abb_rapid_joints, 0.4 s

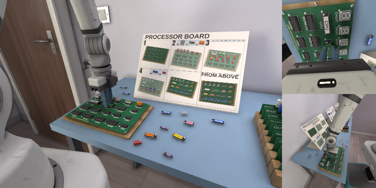R joints -4 34 125 0 21 -71, 479 29 35, 0 0 -100, 97 -26 0, 15. Torso joints 485. Base. Camera -12 -221 324, 88 20 -44, 19 -98 -6
MoveAbsJ [-4.0,33.6,125.1,-0.1,21.4,-71.1], vmax, fine, tool0;
g_MoveTo 14.5;
Set_torso [485.5];
Set_base [0.0,0.0,0.0];

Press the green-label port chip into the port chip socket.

MoveAbsJ [-4.2,34.3,125.1,-1.0,20.9,-70.0], vmax, fine, tool0;
g_MoveTo 8.0;
Set_torso [483.5];
